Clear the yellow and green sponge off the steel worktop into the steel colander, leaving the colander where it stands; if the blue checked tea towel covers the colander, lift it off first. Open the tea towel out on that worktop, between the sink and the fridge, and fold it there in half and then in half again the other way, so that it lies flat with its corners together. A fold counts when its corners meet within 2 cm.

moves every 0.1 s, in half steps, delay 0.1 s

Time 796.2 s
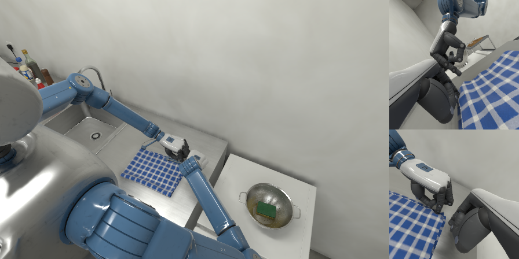C546 R499762423482598512545497589000t530562614i525568677m509562606r486557594l469555585e545704287 L491769441544587477423550539000t530438614i527445671m509438605r485442594l469445585e367654458

Li500498501
hold
Li499498500
Li499498501
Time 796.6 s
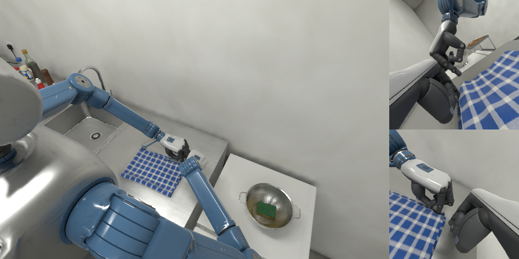C546 R499762423482598512545497589000t530562614i525568677m509562606r486557594l469555585e545704287 L491769441544587477423550539000t530438614i527443672m509438605r485442594l469445585e367654458

L498500498i499498501
L500496498
L502492498
L502488500
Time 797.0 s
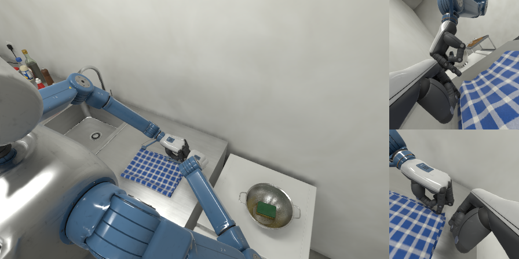C546 R499762423482598512545497589000t530562614i525568677m509562606r486557594l469555585e545704287 L491769441544587477423550539000t530438614i526442673m509438605r485442594l469445585e367654458

L500484500i499495503
L494476502i498492504
L490470502i499492503
L486464505500498500500
